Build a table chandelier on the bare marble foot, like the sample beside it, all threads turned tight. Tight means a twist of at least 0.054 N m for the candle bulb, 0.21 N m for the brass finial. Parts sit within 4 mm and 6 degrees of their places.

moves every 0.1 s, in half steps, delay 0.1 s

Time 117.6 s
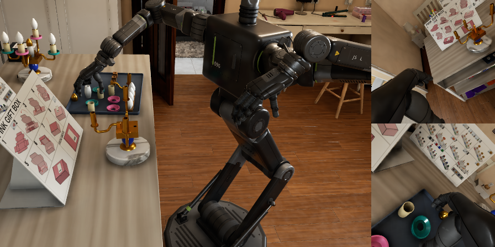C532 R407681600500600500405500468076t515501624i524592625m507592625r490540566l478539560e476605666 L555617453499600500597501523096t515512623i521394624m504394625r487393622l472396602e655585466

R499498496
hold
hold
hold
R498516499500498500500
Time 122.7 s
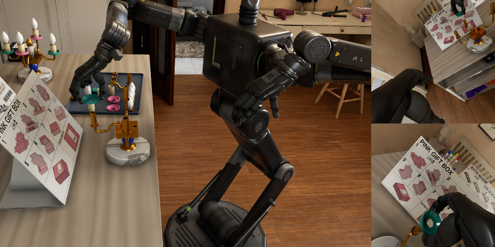C532 R431638508503600500406503465049t514515624i523578626m506579625r489543556l478542551e447584596 L555617452499600500597501523096t515512623i521394624m504394625r487393622l472396602e655585466

hold
hold
hold
R499498504
R498500506t502512499
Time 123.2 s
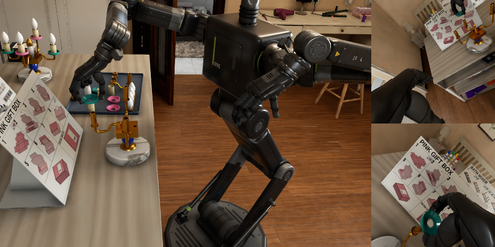C532 R431638508503600500406503465049t514515624i523578626m506580625r489543556l478542551e447584596 L555617452499600500597501523096t515512623i521394624m504394625r487393622l472396602e655585466

hold
hold
hold
R499512504502500501500
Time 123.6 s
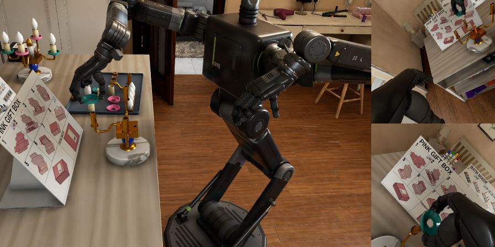C532 R431639508503600500406503465049t515515624i523578626m506579625r489543556l478542551e447584596 L555617452499600500597501523096t515512623i521394624m504394625r487393622l472396602e655585466

R498528506
R500540506504500499500
R499540508505500497500
R498532506
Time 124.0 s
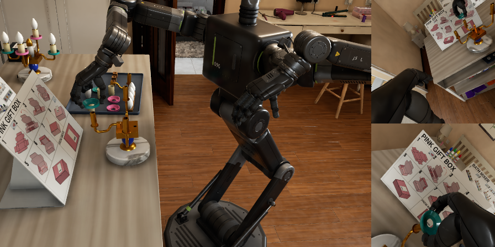C532 R431645509504600503406504465049t515515624i523578626m506579625r489543556l478542551e446587596 L555617452499600500597501523096t515512623i521394624m504394625r487393622l472396602e655585466

R499524504
R499512502
R499504502
hold
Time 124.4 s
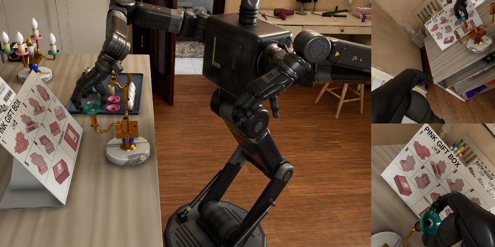C532 R432649510504600504406505465049t515515624i523578626m506579625r489543556l478542551e446588596 L555617452499600500597501523096t515512623i521394624m504394625r487393622l472396602e655585466

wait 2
R499500502497500501500
R501502503
R501506503
R499508502
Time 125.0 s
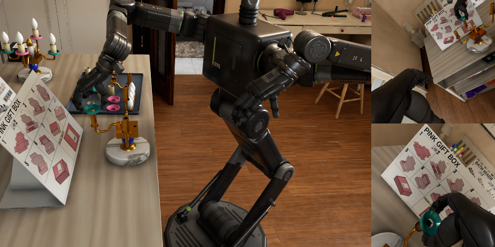C532 R432649510503600502406504465049t515515624i523578626m506579625r489543556l478542551e446589596 L555617452499600500597501523096t515512623i521394624m504394625r487393622l472396602e655585466

R499510502
R499510502t500512498m501493498
R499510502
R499508502
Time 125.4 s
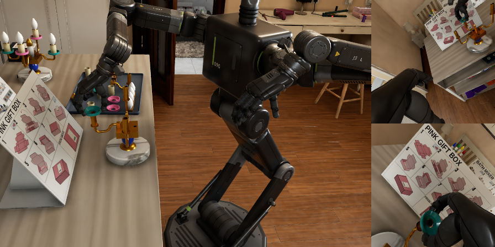C532 R432651510503600502406504465049t515515624i523578626m507580625r489543556l478542551e445590596 L555617452499600500597501523096t515512623i521394624m504394625r487393622l472396602e655585466

hold
hold
hold
R499514502498500499500
R499528502496500501500
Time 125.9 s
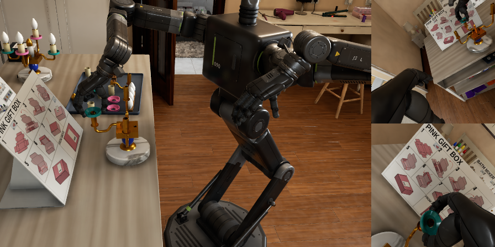C532 R432652510503600502406504465049t515515624i523578626m507580625r489543556l478542551e445591596 L555617452499600500597501523096t515512623i521394624m504394625r487393622l472396602e655585466

R499538504e498514499
R499538502
R501532503
R501526503
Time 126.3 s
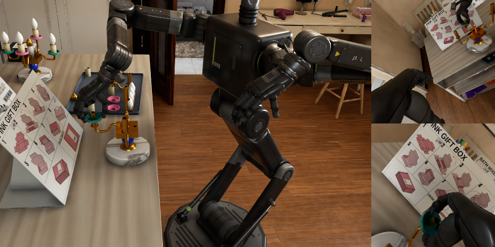C532 R432659510503600501406503465049t515515624i523578626m507580625r489543556l478542551e445594596 L555617452499600500597501523096t515512623i521394624m504394625r487393622l472396602e655585466

R499514502
R499506502
hold
hold
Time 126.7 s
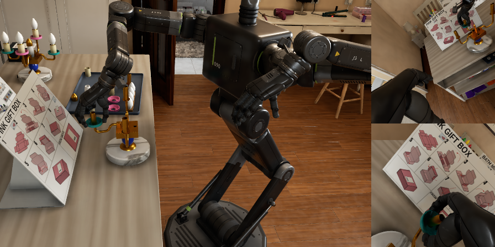C532 R432662510503600501406503465049t515515624i523578626m507580625r489543556l478542551e445595595 L555617452499600500597501523096t515512623i521394624m504394625r487393622l472396602e655585466

Rt501506500i500498500m500496500
Rt501500500i500499500m500499500
Rt500499500i500501500m500501500
Rt500498500i500502500m500502500
Rt500498500i500502500m500502500
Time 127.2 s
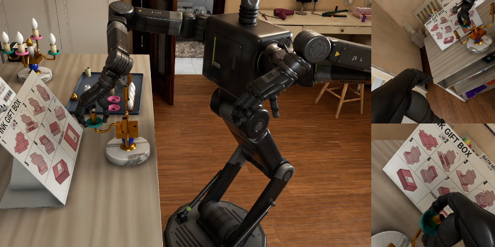C532 R432662510503600501406503465052t515513624i524579626m507581625r489543556l478542551e445595595 L555617452499600500597501523096t515512623i521394624m504394625r487393622l472396602e655585466

Rt500497500i500503500m500503500
Rt500493500i500507500m500506500r500498504l501498502
Rt500494500r500499504l500499502
Rt500496500m500503500r500498507l501498506
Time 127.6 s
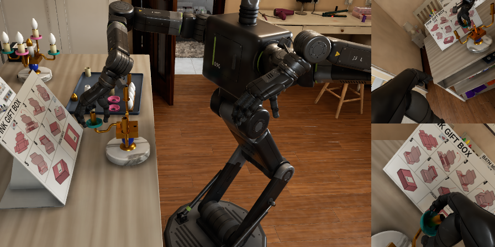C532 R433662510503600501406503465062t515508624i524585626m507586625r490542558l478541552e445595595 L555617452499600500597501523096t515512623i521394624m504394625r487393622l472396602e655585466

Rl500500504
Rr500500503l501500502
Rm499500500r500500502l500500502
R497494501r500500502
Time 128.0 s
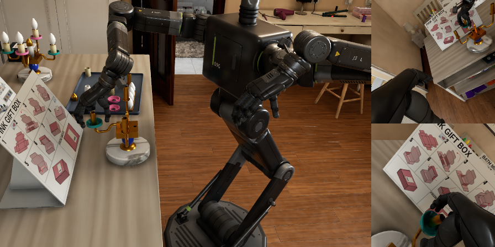C532 R432662510503600501406503465067t515506624i524587626m507588625r490541563l478540557e445595595 L555617452499600500597501523096t515512623i521394624m504394625r487393622l472396602e655585466

R497484501
R498474506r500500502l501500501
R498468512500496500500l501500501
R499466523500488500500
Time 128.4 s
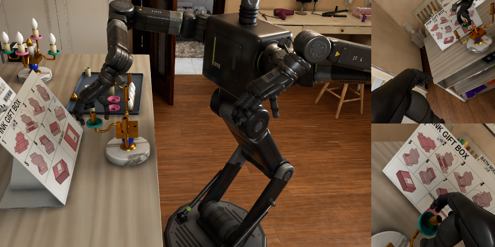C532 R432658511503600501407503464067t515506624i524587626m506588625r490541566l479540559e445593597 L555617452499600500597501523096t515512623i521394624m504394625r487393622l472396602e655585466

R497470535500482500500l500499501
R495476540500480500500
R496486537500484500500
R498492525500488500500e504490533
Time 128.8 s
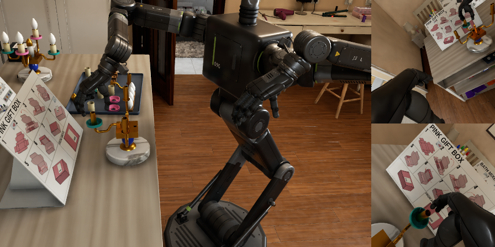C532 R432653517502600501412503453067t515506624i524587626m506588625r490541566l478539560e445592607 L555617453499600500597501523096t515512623i521394624m504394625r487393622l472396602e655585466

hold
hold
R498500499
hold
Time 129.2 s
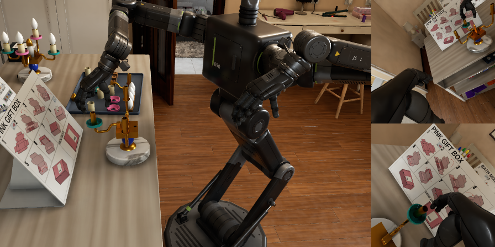C532 R432653519502600501413503451067t515506624i524587626m506588625r490541566l478539560e446590609 L555617452499600500597501523096t515512623i521394624m504394625r487393622l472396602e655585466

hold
hold
R498482512498494499500t500506500i500496500m500495500
R497468527498488499500i500491500
R494464549500478500500m500495500
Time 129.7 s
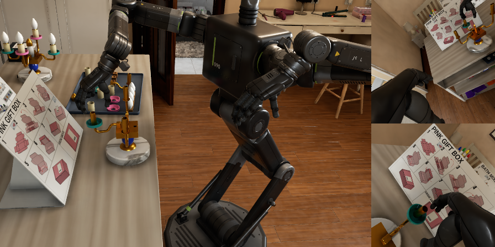C532 R432651520502600501414503449062t515509624i524585626m506585625r490541566l478539560e446590612 L555617452499600500597501523096t515512623i521394624m504394625r487393622l472396602e655585466

R495476566500468500500t500505500i500496500m500495500
R493486578500462500500t500502500m500499499
R494494582500460500500t501506500i500497499m500497499r500500499l501501499
R492502582500458500500t500499500i500499499m501500500r500499500l501500500
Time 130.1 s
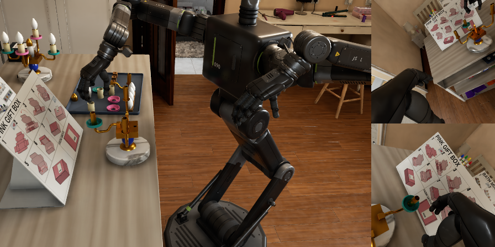C532 R431647533502600501427502431052t515513624i524579626m506581625r490541566l478539560e450592631 L555617453499600500597501523096t515512623i521394624m504394625r487393622l472396602e655585466

R492506582498458499500t500504500i500498500m500497500r500500499e541518592
R492510580498458499500t499500500i500501500m500499500r500500501
R492510580500460500500t500501500i500501500m500499500
R492514582500460500500t500499500
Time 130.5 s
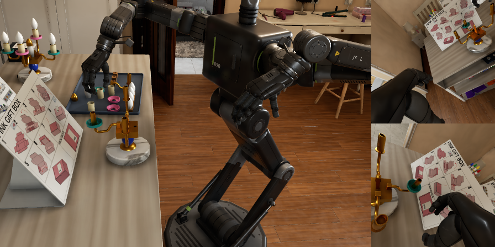C532 R430648549501600501449501414047t515516624i524577625m506579625r490540566l479539559e459596648 L555617453499600500597501523096t515512623i521394624m504394625r487393622l472396602e655585466

R492514582500458500500
R492516580499458502500
R492518580499458502500
R492520580500458500500r500500499
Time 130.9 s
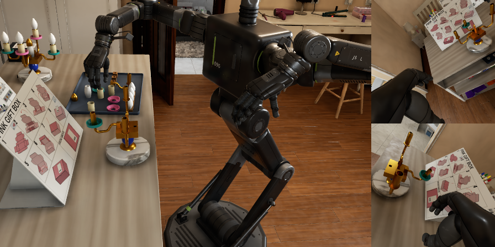C532 R429651565500600501475501403048t515515624i524578625m506579625r490540567l479539560e467601659 L555617453499600500597501523096t515512623i521394624m504394625r487393622l472396602e655585466

R492520580500458500500
R492522580500458500500
R493522578500458500500
R492524580500458500500
